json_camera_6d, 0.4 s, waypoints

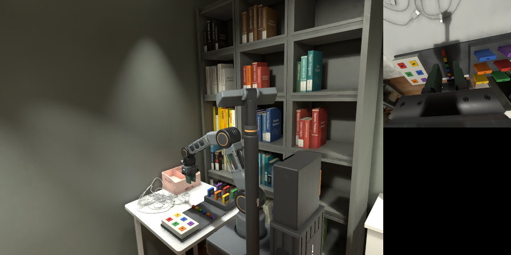R -4 334 1372, 7 98 18, 76 -17 63, 26. Base. Camera 762, -6 -98 -18
{"arm": {"position": [-0.004, 0.334, 1.372], "rotation": [-0.647, -0.088, 0.757, 0.759, -0.167, 0.629], "gripper": 0.026}, "base": [0.000, 0.000, 0.000]}

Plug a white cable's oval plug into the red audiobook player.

{"arm": {"position": [-0.060, 0.449, 1.461], "rotation": [-0.572, -0.114, 0.812, 0.818, -0.154, 0.555], "gripper": 0.026}, "base": [0.000, 0.000, 0.001]}
